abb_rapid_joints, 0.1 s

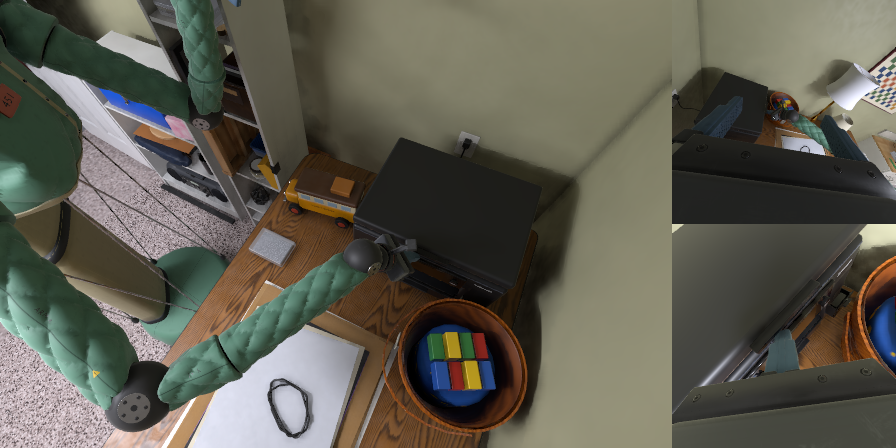R joints 35 51 -39 86 -137 43 21, 940 -499 267, 74 7 -67, 10 -99 0, 0. L joints 46 -11 -14 123 -143 98 11, 716 -96 780, 54 -78 -32, -74 -62 25, 110. Torso joints 944. Camera 668 -797 1121, 11 47 -88, 96 -29 -4
T_ROB_R: MoveAbsJ [34.5,51.4,-39.3,86.2,-136.9,43.4,21.1], vmax, fine, tool0;
T_ROB_R: g_MoveTo 0.0;
T_ROB_L: MoveAbsJ [45.6,-10.6,-14.2,123.1,-143.2,98.1,11.0], vmax, fine, tool0;
T_ROB_L: g_MoveTo 110.0;
Set_torso [944.0];

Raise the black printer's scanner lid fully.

T_ROB_R: MoveAbsJ [36.8,52.3,-38.6,88.6,-135.6,47.1,21.3], vmax, fine, tool0;
T_ROB_R: g_MoveTo 0.1;
T_ROB_L: MoveAbsJ [45.6,-10.6,-14.1,123.2,-143.2,98.1,11.0], vmax, fine, tool0;
